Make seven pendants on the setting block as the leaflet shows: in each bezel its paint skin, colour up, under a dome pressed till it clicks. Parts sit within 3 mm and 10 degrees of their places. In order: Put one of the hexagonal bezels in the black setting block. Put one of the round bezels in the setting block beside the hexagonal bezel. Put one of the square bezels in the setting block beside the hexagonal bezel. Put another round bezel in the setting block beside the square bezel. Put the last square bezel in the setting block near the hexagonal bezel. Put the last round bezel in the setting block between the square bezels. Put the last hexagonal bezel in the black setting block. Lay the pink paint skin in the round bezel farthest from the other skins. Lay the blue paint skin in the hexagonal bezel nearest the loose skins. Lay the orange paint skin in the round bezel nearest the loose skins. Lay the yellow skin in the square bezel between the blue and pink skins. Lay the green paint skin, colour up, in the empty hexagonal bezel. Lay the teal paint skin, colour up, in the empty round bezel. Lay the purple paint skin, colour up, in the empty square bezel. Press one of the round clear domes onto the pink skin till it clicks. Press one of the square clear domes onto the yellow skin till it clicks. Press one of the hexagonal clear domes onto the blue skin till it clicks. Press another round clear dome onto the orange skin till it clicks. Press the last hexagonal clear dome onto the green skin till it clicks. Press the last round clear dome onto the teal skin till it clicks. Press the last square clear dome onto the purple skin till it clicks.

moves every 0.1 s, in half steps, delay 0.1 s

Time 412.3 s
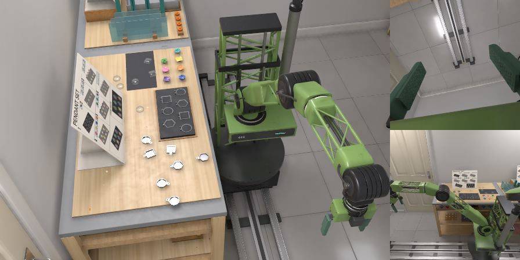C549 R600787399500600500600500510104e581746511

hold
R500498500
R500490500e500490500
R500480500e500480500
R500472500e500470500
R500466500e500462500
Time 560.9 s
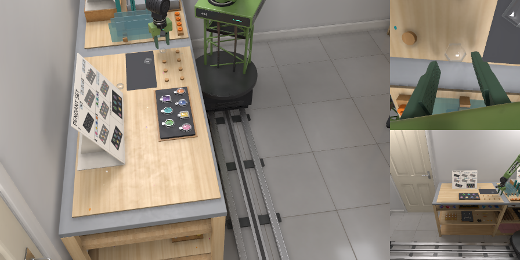C549 R448831686500600500414500449049e477663727

R499500499500468500500
R500500500500484500500
R500500500
hold
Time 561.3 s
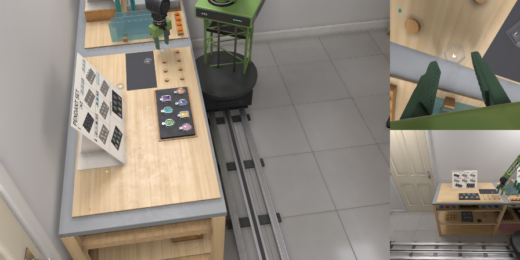C549 R448831685500600500427500432049e477663726

hold
R500518500
R500536500
R500538500
R500524500
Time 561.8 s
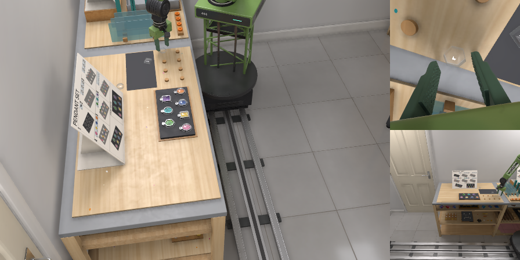C549 R448835685500600500427500432049e475666723

R501512501500498500500
hold
R500500500
R500500500500500500481
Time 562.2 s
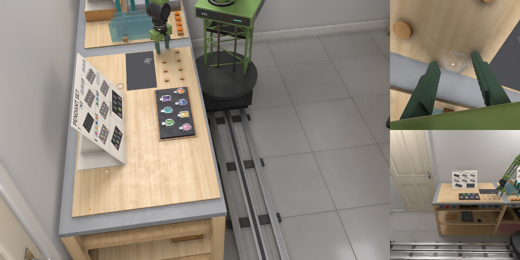C549 R448838685500600500427500431049e473668721

hold
R500500500
hold
hold
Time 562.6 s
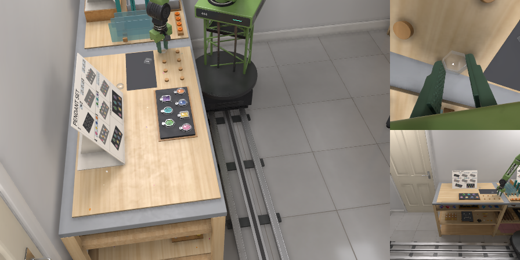C549 R448838685500600500427500431032e473668721

hold
R500486500
R500470497500500500492
R504452486500496500500
R504444466500492500500
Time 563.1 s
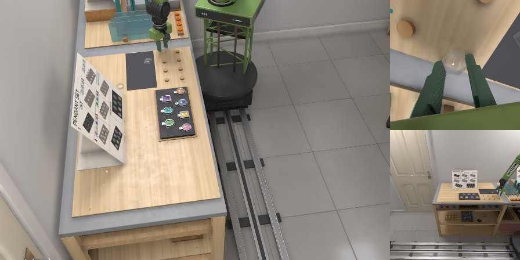C549 R448835685500600500427500431032e475666723

R507452437500486500500
R512470409500480500500
R515486392500478500504
R515494389497478500500
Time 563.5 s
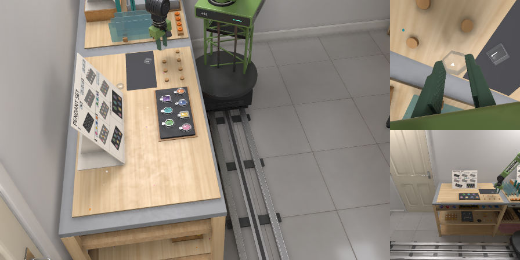C549 R450825672500600501435501424031e482663723

R513502389497478500500
R514502387499478499500
R515502389500478500500
R515502389499476501500
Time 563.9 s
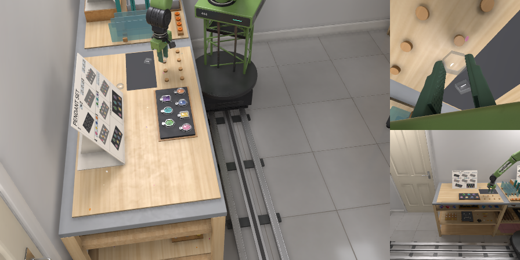C549 R452824647500600501449501414031e484670710

R515500389497476500500
R514500390499478499500
R514502390500478500500
R515502389499478501500
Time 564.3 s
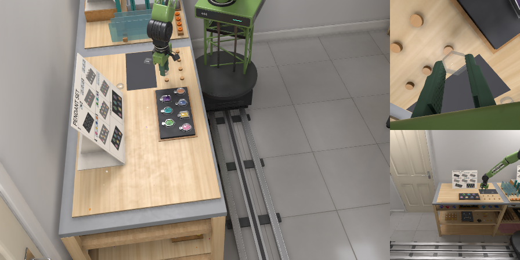C549 R454824622500600501465501406031e486680697

R515502389497478500500
R514500390497478500500
R515500389500478500500
R515502389500478500500
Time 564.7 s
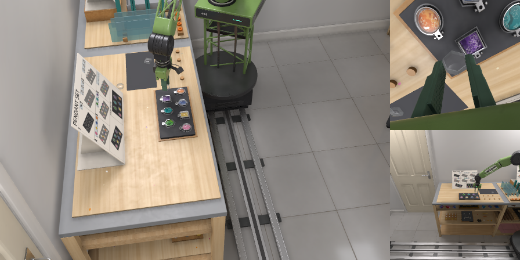C549 R457824597500600500482500402031e488691684

R514504390497478500500
R514504390497478500500
R514508393499478501500
R513516399500478500500
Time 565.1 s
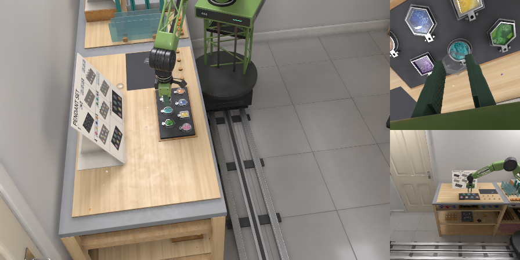C549 R459824572500600500499500400031e490707670

R511514425499482499500
R505510455497490500500
R502502479499496501500
hold
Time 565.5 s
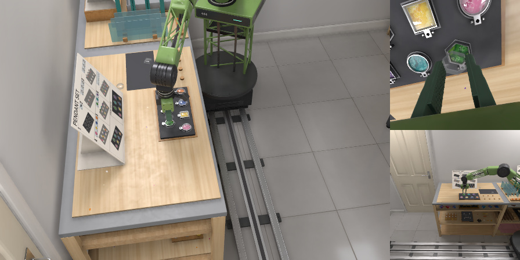C549 R461827555500600500512500401031e490722659

hold
R499500501
hold
hold
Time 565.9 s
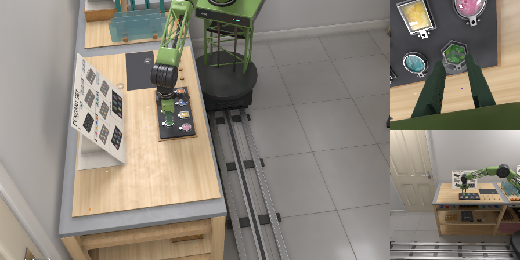C549 R461827554500600500513500401031e491723658

R500514500
R500526500
R500528500500502500500
R500518500
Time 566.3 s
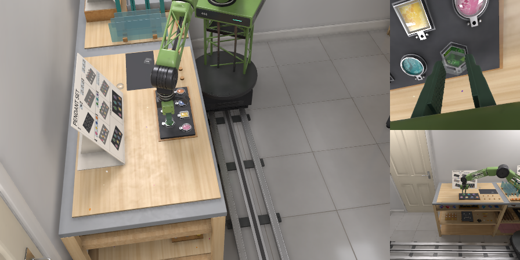C549 R461831554500600500513500401031e490725658

R500512500
R500510500
R500506500
hold
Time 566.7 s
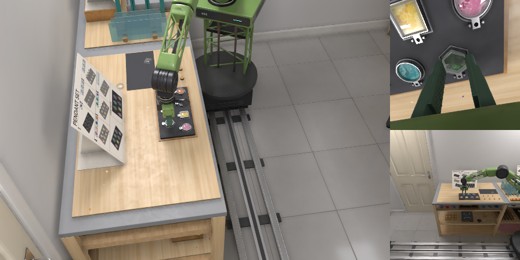C549 R461834555500600500512500401031e490726657

hold
R500514500
R500524500
R500532500
R500536500
R500536500
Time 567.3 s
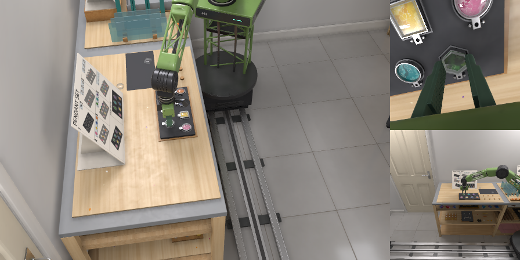C549 R461834554500600500512500401031e490726657

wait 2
R500518500
R500504500501500499510
R500500500500500500506
hold
